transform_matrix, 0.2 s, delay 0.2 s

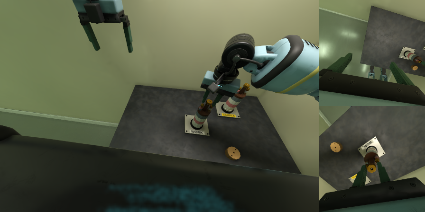R 444 -161 214, 0 0 -100, 35 94 0, 31. L 484 217 396, 0 0 -100, 0 -100 0, 110. Base. Camera 124 10 557, 61 8 -79, 13 -99 0
right matrix: -0.935 0.355 0.004 0.444 0.355 0.935 0.000 -0.161 -0.004 0.001 -1.000 0.214; gripper: 0.031
left matrix: 1.000 0.001 0.002 0.484 0.001 -1.000 -0.001 0.217 0.002 0.001 -1.000 0.396; gripper: 0.110
base: 0.000 0.000 0.000

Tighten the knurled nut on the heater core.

right matrix: -0.864 -0.504 -0.001 0.444 -0.504 0.864 -0.001 -0.162 0.002 0.000 -1.000 0.213
left matrix: 1.000 0.002 0.000 0.484 0.002 -1.000 -0.001 0.217 0.000 0.001 -1.000 0.395
